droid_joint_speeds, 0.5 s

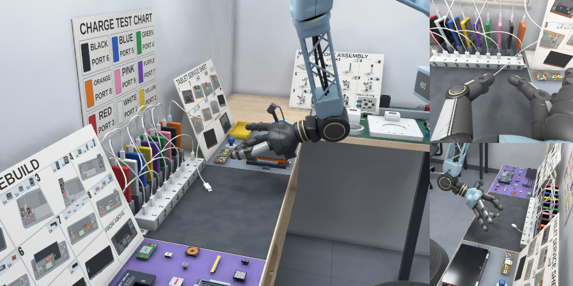R joints -16 63 -17 139 12 -81 110, 651 -70 119, 89 -20 -42, -22 -98 0, 26, tips 0 -26 176, 30 125 157, 0 24 178, -30 122 160. Torso joints 598. Base. Camera 640 1054 574, 7 -93 -36, -100 -8 1

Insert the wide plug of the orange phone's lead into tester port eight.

[0.02, -0.13, -0.02, -0.01, -0.15, 0.36, -0.03, 0.83, 0.000, 0.000, 0.000, 0.000, 0.000, 0.000, 0.000, 0.000, 0.000, 0.000, 0.000, 0.000, 0.000, 0.000, 0.000, 0.000]
